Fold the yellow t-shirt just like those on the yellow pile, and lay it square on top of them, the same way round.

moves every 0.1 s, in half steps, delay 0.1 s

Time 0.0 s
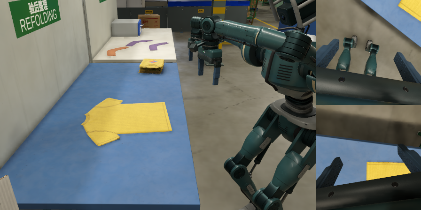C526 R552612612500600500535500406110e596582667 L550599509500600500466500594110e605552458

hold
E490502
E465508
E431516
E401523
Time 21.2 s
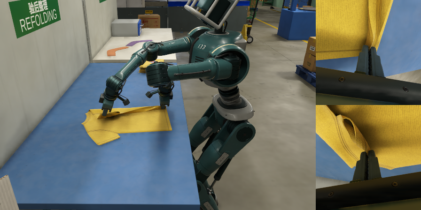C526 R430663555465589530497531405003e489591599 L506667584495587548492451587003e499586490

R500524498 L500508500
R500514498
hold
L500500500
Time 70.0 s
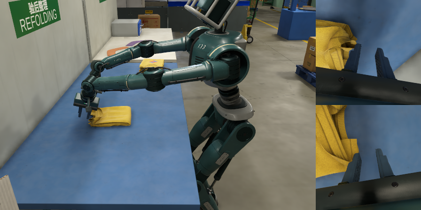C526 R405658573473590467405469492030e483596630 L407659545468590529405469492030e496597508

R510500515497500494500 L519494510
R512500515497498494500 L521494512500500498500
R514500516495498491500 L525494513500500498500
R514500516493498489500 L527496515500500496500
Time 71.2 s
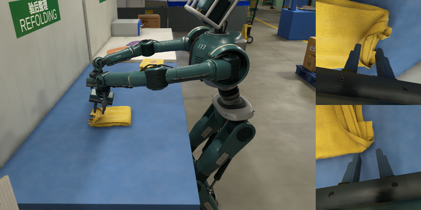C526 R413658584492590457401487491030e484597641 L425658555473592529404475491030e498590494

R505500507498500496500 L514512516
L513516513
L511520513
L505520511
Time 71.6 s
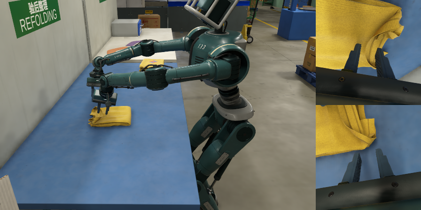C526 R414658585494589455401490492030e484597642 L428661558474592529404475491030e498591494

L495514506
L482506498
L474502497
L472502499
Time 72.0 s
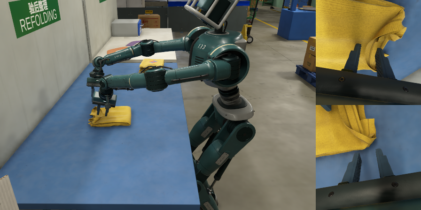C526 R414658585494589455401490492030e484597642 L426663559474592529404475491030e497593496

L470502497500500498500
L468502497
L468502497500500502500
L468502497500500504500
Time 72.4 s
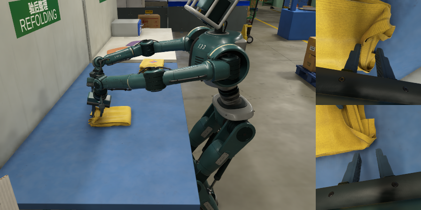C526 R414658585494589456401490492030e484597642 L420664558475592529403476491030e496595503

L466502497499500506500
L468504497499500506500
L468504497499500508500
L468502497499500510500
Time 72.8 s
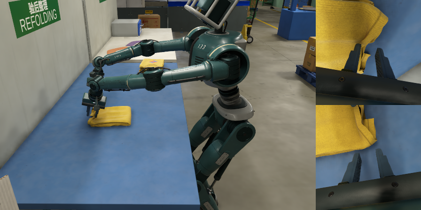C526 R414658585494589456401490492030e484597642 L413665557471591529404473491030e495598509

L470500497499500510500
L472500497499500510500
L476496498499500508500
L480488498499500506500
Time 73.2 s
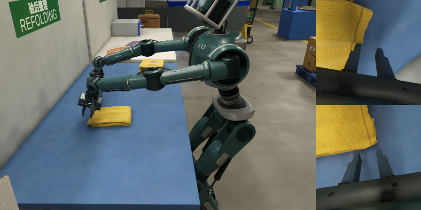C526 R414658585494589456401490492030e484597642 L407664557465589528406466492030e495600516

L488476499
L494470501
L498480500
hold
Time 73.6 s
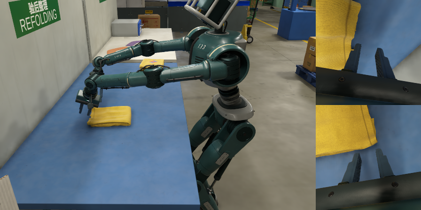C526 R414658585494589456401490492030e484597642 L404660557463589528407464492030e495598519

hold
B499500500
B490500500
L500498500 B475500500
B460500500
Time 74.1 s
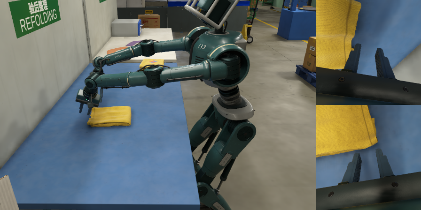C526 R415658585495589456401490492030e485597642 L405660557463589528407464492030e496598518

B451500500
B451500500
B459500500
B474500500
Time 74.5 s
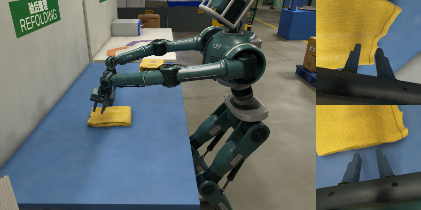C526 R434658587494589455401489492030e504597644 L424659559463589528407464492030e515598520

hold
R496504500
hold
hold
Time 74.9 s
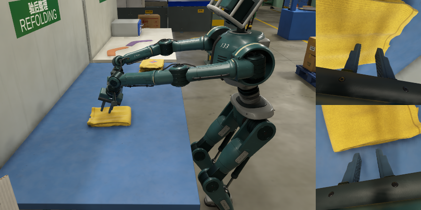C526 R441658588494589455401489492030e511597645 L431659559463589528407464492030e522598521

hold
hold
hold
R501500494502500502479 L507500495500500498479
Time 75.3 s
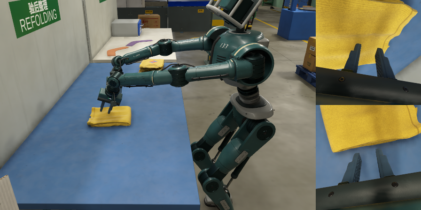C526 R440658587494589455401490492030e510597645 L430659559463589528407464492030e521598521

R503500486504500504500 L513498487500500496500
R504500482506500505500 L518498482500500496500
R504502480504502504500 L520500480501500494500
R504502480506502505500 L524500480501500494500
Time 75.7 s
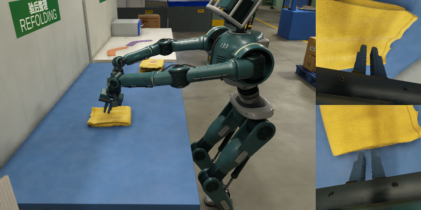C526 R441658585492590458401487492009e510597645 L434659557465589528406466491007e521597515

R504504480505500507500 L524500480501500492500
R504502478507500507500 L526500479501500492500
R506504481507500507500 L526500481501500492500
R506504481505500507500 L526502481501502492500
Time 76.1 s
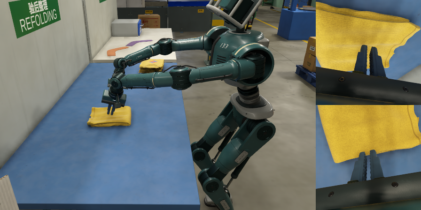C526 R442658580488592462402483492009e510596644 L439659553470591528405472491007e522595506

R504508484506502505500 L524506484501500492500
R503512486506502505500 L521510488501500494500
R503514488 L519516488501500494500
R503514492504500502500 L517518490501500494500
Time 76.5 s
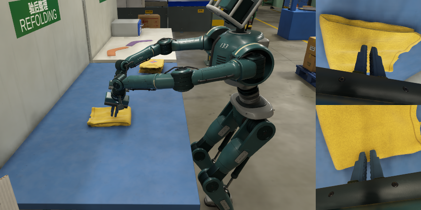C526 R443660577484593466402480492009e510595642 L443660550474592529403476491007e523595500

R503514494 L513516493501500494500
R503508494 L508510497
hold
L500500500
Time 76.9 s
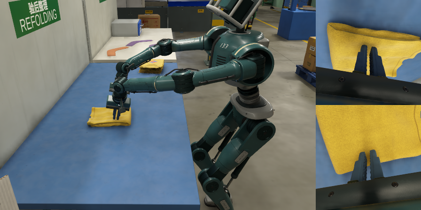C526 R444663576483593467403479491009e510596641 L446664548478593529403479491007e524596498

R500500502
hold
hold
R498500500
R498500502 L498500502
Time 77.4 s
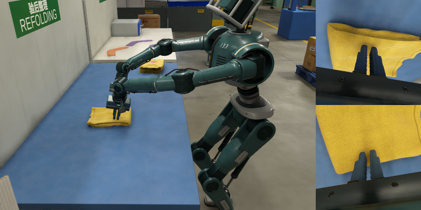C526 R444663576483593467403479491009e510596641 L446664548478593529403479491007e524596498

hold
hold
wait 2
R498502500
L498502500
